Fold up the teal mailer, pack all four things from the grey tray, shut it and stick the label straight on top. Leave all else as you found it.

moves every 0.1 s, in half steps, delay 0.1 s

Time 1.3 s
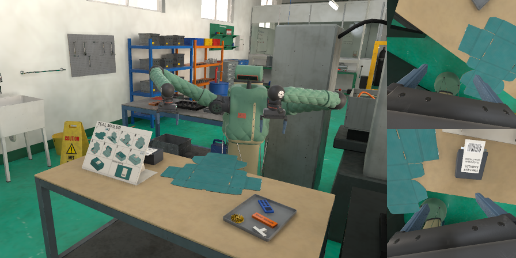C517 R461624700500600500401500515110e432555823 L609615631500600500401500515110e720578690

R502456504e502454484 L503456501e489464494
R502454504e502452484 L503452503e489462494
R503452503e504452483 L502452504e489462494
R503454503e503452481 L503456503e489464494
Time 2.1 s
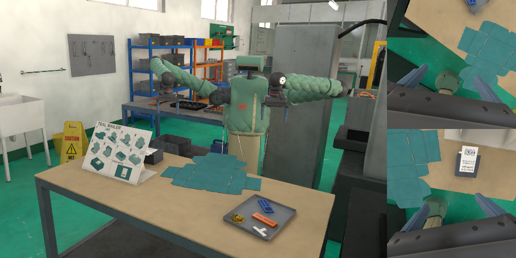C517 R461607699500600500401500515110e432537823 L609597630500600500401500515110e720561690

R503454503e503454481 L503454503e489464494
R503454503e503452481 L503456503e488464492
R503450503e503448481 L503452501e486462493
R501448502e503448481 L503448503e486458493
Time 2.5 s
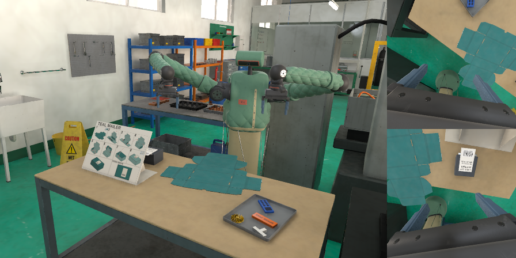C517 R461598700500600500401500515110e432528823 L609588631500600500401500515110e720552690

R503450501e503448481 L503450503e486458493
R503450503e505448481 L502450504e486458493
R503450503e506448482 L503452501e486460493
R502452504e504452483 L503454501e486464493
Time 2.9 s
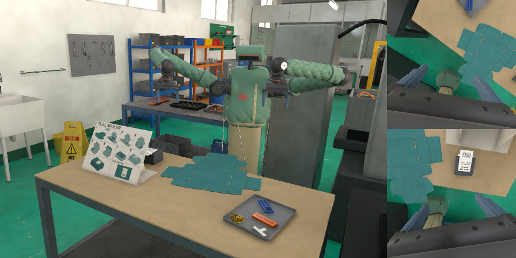C517 R461588699500600500401500515110e432519823 L609579631500600500401500515110e720542690

R502456504e503454481 L503456503e488466492
R503452503e503452481 L502452504e486462493
R503452503e505450481 L503454503e486462493
R503454503e505452481 L503456503e486464493
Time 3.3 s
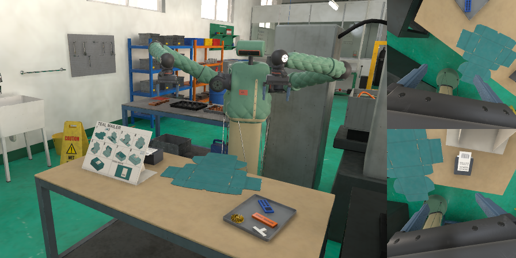C517 R461579700500600500401500515110e432510823 L609570630500600500401500515110e720533690

R502456504e502454480 L503458503e486466493
R503452503e503452481 L503454501e486462493
R503448501e505448481 L503450501e486460493
R503456503e504452479 L503456503e486464493
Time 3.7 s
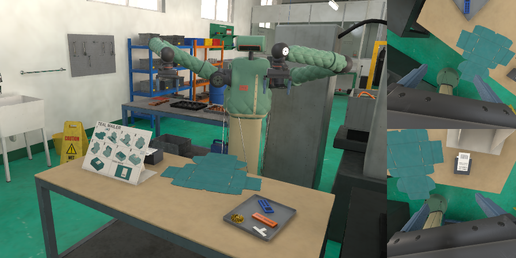C517 R461570700500600500401500515110e432501823 L609561630500600500401500515110e720524690

R502454504e505452481 L503454503e486464493
R502454504e505452481 L503454503e486464493
R503454503e505452481 L502456504e486464493
R503458503e504454479 L503458503e486466493
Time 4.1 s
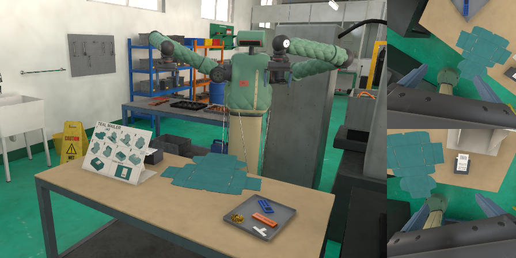C517 R461562699500600500401500515110e432492823 L609552630500600500401500515110e720515690

R503454503e504452479 L503456501e485464491
R502454504e504452479 L503454503e485464491
R503452503e504450479 L503454503e486462493
R503454503e504452479 L503454503e486464493
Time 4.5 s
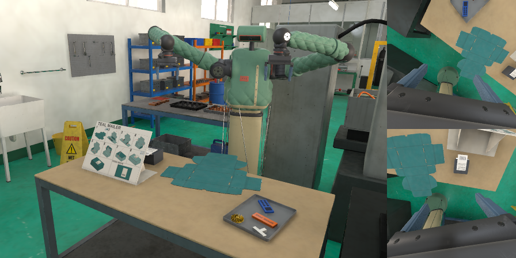C517 R461553699500600500401500515110e432484823 L609544630500600500401500515110e720507690

R503456503e504452479 L503458503e485466491
R502464504e501456478 L503466503e485468491
R502472504e501462478 L503472503e485474491
R503480503e504472479 L503480501e485484491
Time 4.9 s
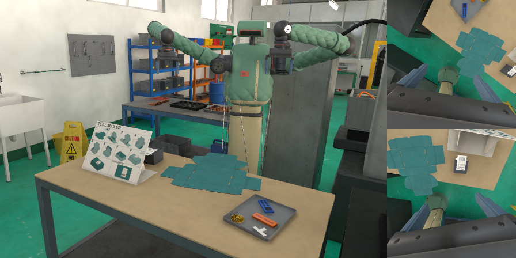C517 R461545700500600500401500515110e432475823 L609536631500600500401500515110e720499690

R503486503e505482481 L503488501
hold
L503494503
hold
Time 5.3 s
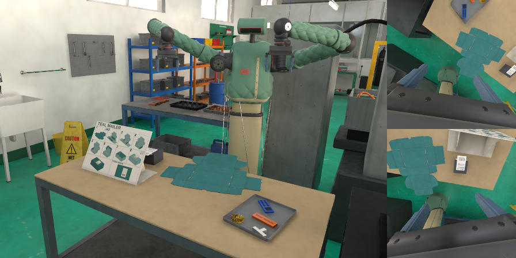C517 R461543699500600500401500515110e432472823 L609534630500600500401500515110e720496690

hold
hold
B502501498
B505503496
B509506493
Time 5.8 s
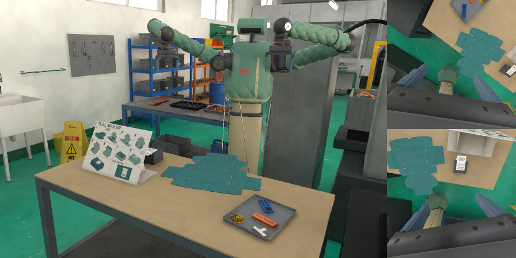C517 R461543700500600500401500516110e432472823 L608533630500600500401500515110e720496689

B513508490
B516510487
B519512485
B521514483
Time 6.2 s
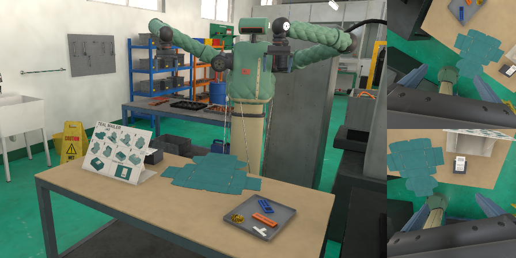C517 R459543698500600500402500519110e434472822 L605534624500600500402500518110e718496681

B525516480
B527517479
B530518477
B531519476
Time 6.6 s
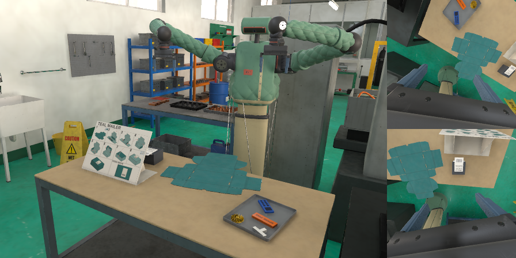C517 R456543696500600500403500524110e438472822 L598533614500600500403500524110e715496665

B533520474
B534521473
B534521473
B536522472
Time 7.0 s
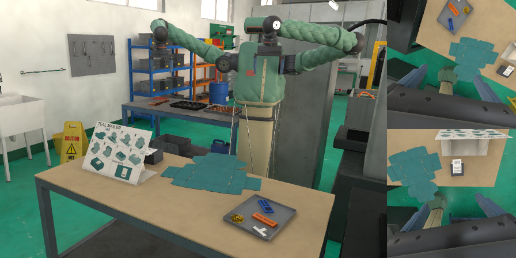C517 R452543693500600500405500531110e443472820 L587534601500600500405500531110e708496644

B536521472
B535521472
B535521472
B534521473
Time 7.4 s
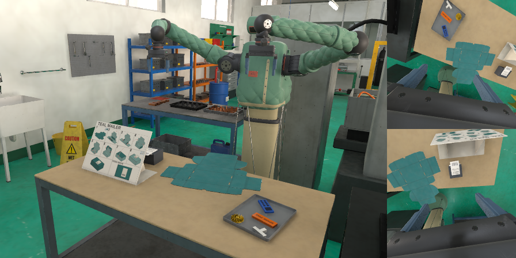C517 R447543691500600500408500539110e448472819 L574534588500600500408500538110e698496622

B532520474
B530519477
B529518478
B526516480
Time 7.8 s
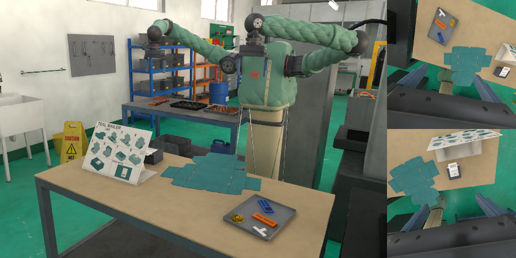C517 R443543689500600500411500545110e453472817 L562533578500600500411500545110e688496601

B523514481
B520513483
B518511485
B515509488
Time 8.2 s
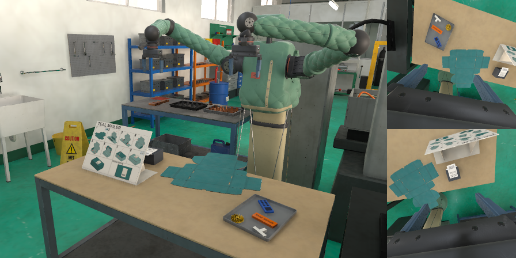C517 R440543689500600500413500550110e457473815 L553533571500600500413500550110e680495587

B511507492
B507505494
B504502497
hold
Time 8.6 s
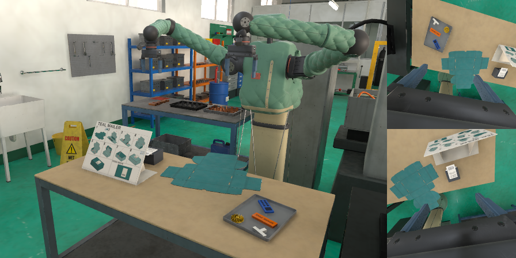C517 R439543688500600500414500552110e459472814 L549534567500600500414500552110e675495580

hold
hold
hold
hold
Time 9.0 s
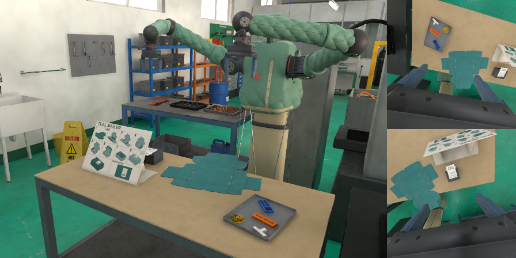C517 R438543688500600500414500552110e459473814 L549533568500600500414500552110e675495580

hold
hold
hold
hold
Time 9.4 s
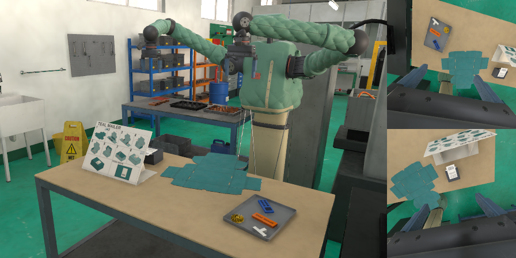C517 R439543688500600500414500552110e459472813 L549534567500600500414500552110e675496580

E502502
L504498501 E513515
E526531
E532538
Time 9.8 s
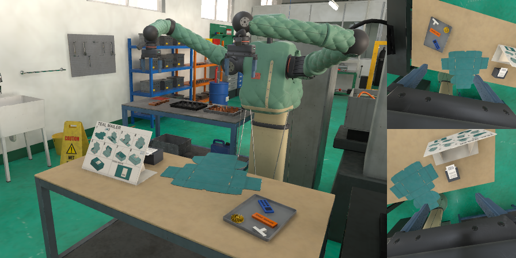C517 R438543688500600500414500552110e459472814 L549534568500600500414500552110e675496580

E525530
hold
R504496502
hold
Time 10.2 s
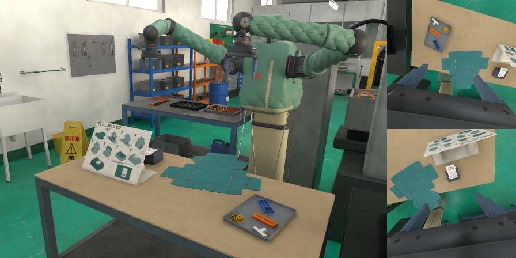C517 R439543688500600500414500552110e459472814 L549534567500600500414500552110e675496580

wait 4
L502498503501500502500
L499502508502498503500
L494506515507496505500
L490512523511494507500e485514497
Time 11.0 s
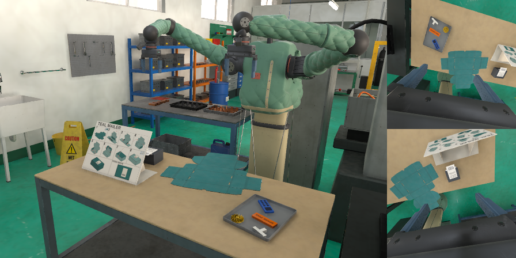C517 R439543688500600500414500552110e459472814 L549534568499600501414499551110e675496580

L485516530513492510500e488512497
L480520539517490512500e486518495
L474522548522488516500e487528493
L473520554526484517500e491532492
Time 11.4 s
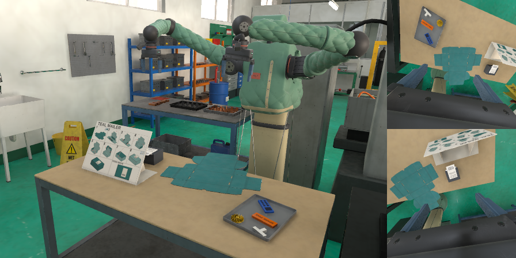C517 R438543688500600500414500552110e459472814 L545538574493599510412489546110e675498579

L470520562530480519500e491532492
L468518566535478519500e491534492
L462516575542476518500e488538491
L460510579546472517500e491538492
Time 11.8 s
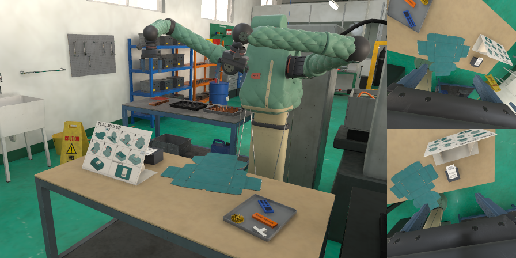C517 R439543688500600500414500552110e459472814 L538542586479594528409471530110e676503578

L462506581549468515500e494540492
L461498584555464513500e495548491
L462490578563460509500e498550491
L464484574569458507500e497550492
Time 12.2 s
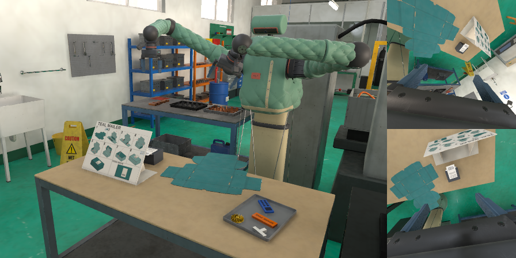C517 R438543688500600500414500552110e459472814 L530544600464580548409458502110e678509577

L465478566571456503500e499554493
L466474557576454499500e502556493
L466470544581454493500e502558493
L469474532587452488500e501562494
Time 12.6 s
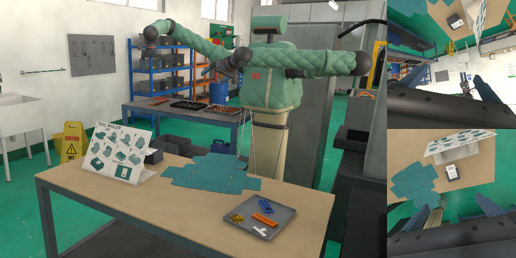C517 R439543688500600500414500552110e459472813 L521540615442547566419469451110e681518575

L471478518590452483500e502560496
L474486503592452479500e503560498
L477496490597450475500e509562498
L481510479595452472500
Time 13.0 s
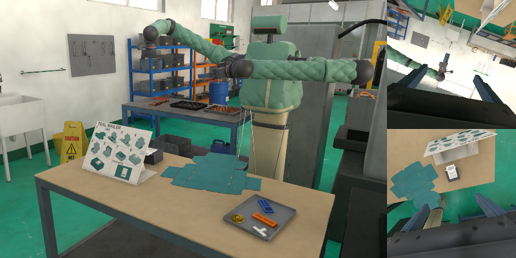C517 R439543688500600500414500552110e459473813 L514537619423514562441520422110e683527575

L485526471594452467500
L491546469588454467500
L495558471583454466500
L500576474580454463500
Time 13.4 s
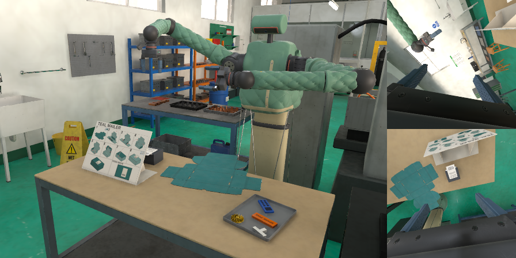C517 R439543688500600500414500552110e459472813 L510542614407501537477577440110e687537575

L508586478576456461500
L520600484574454458500
L533608490571454457500
L544612498565456457500
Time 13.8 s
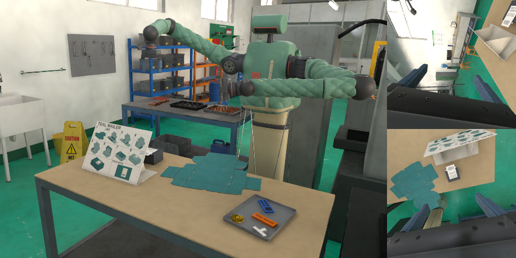C517 R438543688500600500414500552110e459472813 L511560609402516509515598490110e688543575

L555618505562456456500
L562614515557456456500
L572618525554456453500
L580608531549458452500
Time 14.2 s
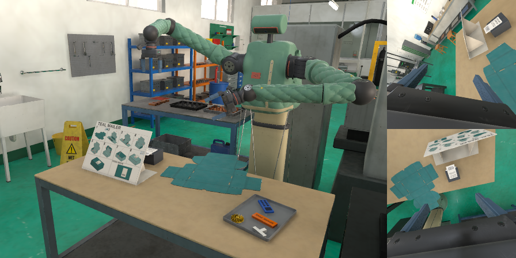C517 R439543688500600500414500552110e459472813 L521584610411545493538583541110e690549576

L589602539544460453500
L593592541537462453500e497524502
L596582545533464454500
L597572546528468455500
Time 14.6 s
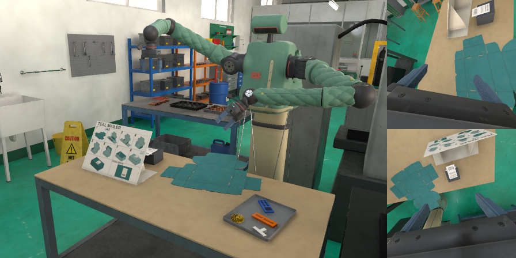C517 R438543688500600500414500552110e459472813 L538606617434574489543550575110e692553577

L594560546525470457500
L595552547522472457500
L591542545518476461500e497518502
L583532542513480465500e497520502
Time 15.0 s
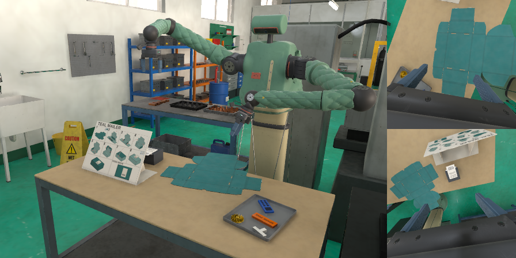C517 R439543688500600500414500552110e459472813 L558620626461592493535522591110e693556577

L577526537511482469500e497516502
L567518531509484470500e494510499
L561512526507488474500e496508501
L551508523506490478500e497508500
